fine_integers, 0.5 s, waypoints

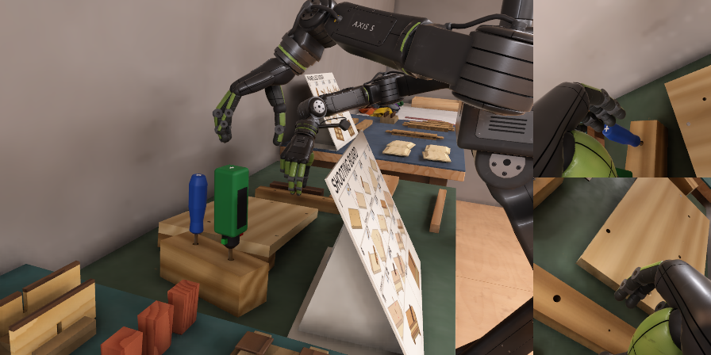R 466 -50 54, 1 -2 -100, 1 100 -2, 57, tips 15 11 124, 24 83 126, 6 82 125, -10 40 66, -21 39 59. L 439 396 261, 0 -1 -100, -98 -20 0, 73, tips 15 -3 124, 21 -91 126, 4 -91 125, -12 -91 122, -28 -93 108. Base. Camera 142 1153 408, 32 -91 -26, -94 -35 7
46579,-4958,5358,140,31329,-244,5668,1496,1079,12438,2363,8261,12563,602,8231,12513,-1010,4034,6604,-2129,3906,5930,43918,39553,26106,24331,-19793,120,7296,1543,-276,12424,2064,-9088,12556,407,-9055,12535,-1218,-9077,12176,-2767,-9296,10788,0,0,0

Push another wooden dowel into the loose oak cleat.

45665,-4650,7796,1089,31251,-120,5714,1502,1089,12441,2359,8255,12566,596,8298,12506,-1013,4034,6623,-2157,3919,5919,43939,39547,26098,24335,-19799,105,7310,1548,-275,12424,2061,-9106,12554,409,-9073,12536,-1216,-9094,12176,-2759,-9264,10762,0,5,1
